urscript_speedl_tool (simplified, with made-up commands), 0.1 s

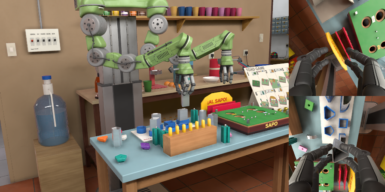R 195 248 1285, 1 100 0, -48 0 88, 16, tips 18 -17 146, 18 15 145, -18 17 146, -18 -17 146. L 482 237 1529, 0 100 0, -4 0 -100, 45, tips 18 31 147, 18 -30 146, -18 -30 146, -18 30 147. Base. Camera 1236, -1 20 98, 100 5 0

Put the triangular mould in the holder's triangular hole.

right: speedl(in_tool([0.210, -0.071, 0.030, 0.02, 0.00, 0.12]), a=5)
right: rq_move(253)
right: set_thumb([0.000, 0.000, 0.000])
right: set_index([0.000, 0.000, 0.000])
right: set_middle([0.000, 0.000, 0.000])
right: set_ring([0.000, 0.000, 0.000])
left: speedl(in_tool([0.000, 0.000, 0.000, 0.00, 0.00, 0.00]), a=5)
left: rq_move(163)
left: set_thumb([0.000, 0.000, 0.000])
left: set_index([0.000, 0.000, 0.000])
left: set_middle([0.000, 0.000, 0.000])
left: set_ring([0.000, 0.000, 0.000])
set_base([0.000, 0.000, 0.00])
